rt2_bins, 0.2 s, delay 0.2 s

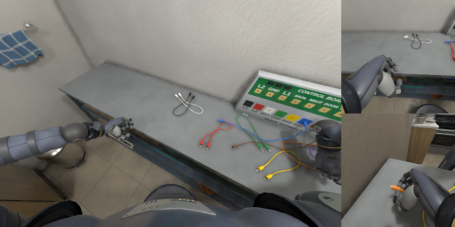R 196 -709 38, -28 -49 -82, -87 50 0, 2, tips 18 35 106, 18 57 108, 7 46 61, -10 42 55, -22 42 50. L 411 182 90, -10 -57 -82, -98 18 0, 13, tips 17 -27 107, 17 -67 107, 7 -44 74, -10 -40 66, -22 -39 60. Base. Head -2 52. Camera 125 -3 596, 62 -2 -79, -3 -100 0

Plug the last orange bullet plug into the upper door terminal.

0 129 128 137 128 128 127 255 128 128 128 128 128 128 128 128 128 128 128 128 128 128 128 128 128 128 128 128 128 219 128 128 128 128 128 128 128 128 128 128 128 128 128 128 128 128 128 128 128 128
